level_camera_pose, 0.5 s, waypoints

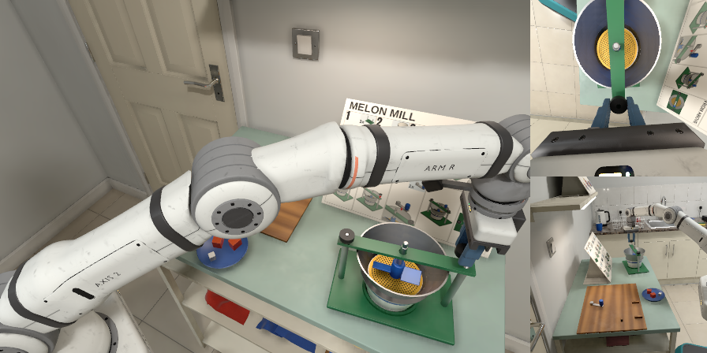R 310 497 329, 1 100 0, 29 0 96, 28. Base. Camera 693, -6 66 75, 100 8 0
R578624332501600500529500596028 B500500500

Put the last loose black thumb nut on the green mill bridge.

R581627331500600500529500596001
